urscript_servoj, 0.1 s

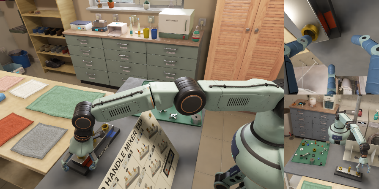R joints -28 70 28 -2 61 -96, 690 365 86, 26 14 -96, -55 84 -2, 89, tips 0 -53 147, 46 26 147, -46 26 147. Torso joints 312. Base. Camera 262 685 738, 32 -75 -59, -93 -36 -5
servoj([-0.4803, 1.2273, 0.4808, -0.0348, 1.0593, -1.6701])
rq_move(95)
set_thumb([0.000, -0.053, 0.147])
set_index([0.046, 0.026, 0.147])
set_middle([-0.046, 0.026, 0.147])
set_torso([0.312])
set_base([0.000, 0.000, 0.0000])

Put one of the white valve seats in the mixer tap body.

servoj([-0.4747, 1.2427, 0.4864, -0.0344, 1.0321, -1.6748])
rq_move(94)
set_index([0.045, 0.026, 0.147])
set_middle([-0.046, 0.027, 0.147])
set_base([0.000, 0.000, 0.0001])
